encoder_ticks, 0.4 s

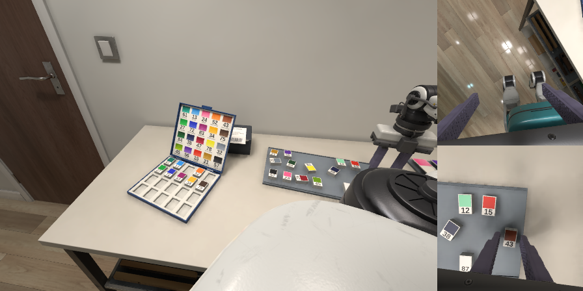R joints 92 137 -93 75 -91 88 15, -34 -741 39, 0 0 -100, -97 -24 0, 40. L joints 138 32 -91 111 -43 98 -98, 288 100 318, 0 0 -100, 0 -100 0, 128. Torso joints 292. Base. Head -55 35. Camera 121 -72 478, 47 -67 -57, -82 -57 0
3095,3602,991,2906,1012,3050,2218,40,3623,2416,1013,3307,1563,3164,928,128,292,0,0,2048,1422,2446

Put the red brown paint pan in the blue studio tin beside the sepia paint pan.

3102,3603,974,2906,1009,3037,2217,40,3623,2416,1013,3308,1563,3164,928,128,292,0,0,2048,1423,2446
